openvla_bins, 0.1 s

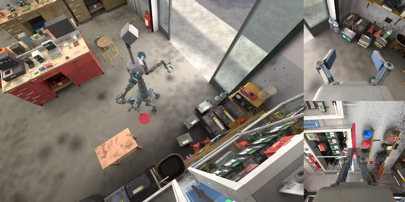R -133 149 1542, 56 72 -40, 11 42 90, 9. L 343 -526 2255, 75 64 19, -51 73 -46, 96. Base. Camera 2791, -9 -40 -91

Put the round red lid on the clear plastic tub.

128 127 128 128 128 128 16 128 128 128 128 128 128 255 134 143 132
